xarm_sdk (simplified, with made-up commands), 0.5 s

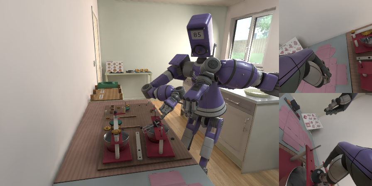R 475 18 169, 62 -22 -75, 74 49 46, 9, tips 15 30 125, 16 64 125, 6 44 74, -10 40 66. L 531 221 274, 0 0 -100, -100 0 0, 0, tips 14 -41 124, 24 -50 125, 6 -50 125, -10 -41 61. Base. Camera 1086 544 542, -62 -73 -28, -76 65 0
right.set_servo_cartesian([475.0, 18.1, 168.9, 148.5, 27.8, 107.6])
right.set_gripper_position(77)
right.move_thumb(14.6, 30.1, 124.8)
right.move_index(15.7, 64.0, 125.4)
right.move_middle(6.4, 43.6, 74.4)
right.move_ring(-10.1, 40.3, 66.2)
left.set_servo_cartesian([531.2, 220.6, 273.5, 179.7, 0.2, -90.0])
left.set_gripper_position(0)
left.move_thumb(14.2, -41.0, 123.8)
left.move_index(23.6, -49.6, 124.9)
left.move_middle(5.8, -49.8, 124.8)
left.move_ring(-9.7, -41.1, 60.8)
base.move(0.0, 0.0, 0.0)

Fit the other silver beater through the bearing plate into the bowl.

right.set_servo_cartesian([480.9, 16.9, 161.5, 146.9, 26.9, 104.7])
right.set_gripper_position(75)
right.move_thumb(14.1, 30.2, 124.8)
right.move_index(15.5, 63.9, 125.4)
right.move_middle(6.4, 43.6, 74.5)
right.move_ring(-10.1, 40.4, 65.9)
left.set_servo_cartesian([531.3, 220.7, 273.6, 179.8, 0.1, -90.0])
left.move_thumb(14.6, -44.5, 122.8)
left.move_index(23.2, -48.3, 124.4)
left.move_middle(6.4, -48.2, 124.0)
left.move_ring(-9.7, -41.2, 60.7)
base.move(0.0, -0.3, 0.0)
